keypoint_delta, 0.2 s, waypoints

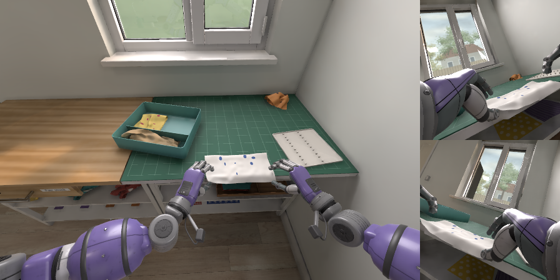R 225 481 307, -48 66 58, -12 -70 70, 36, tips 15 21 125, 21 73 126, 4 72 125, -13 72 122. L -2 481 301, 45 65 61, -8 71 -70, 36, tips 15 -21 124, 21 -72 125, 4 -72 125, -13 -73 122. Base. Head 2 45. Camera 513, 0 71 71, 100 0 0

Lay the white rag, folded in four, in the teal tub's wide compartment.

R500494492501503498499497504t500500500i500501499m500500500r500500500 L498494492499504497500497504t500500500i500499501m500500500r500500500 E499500
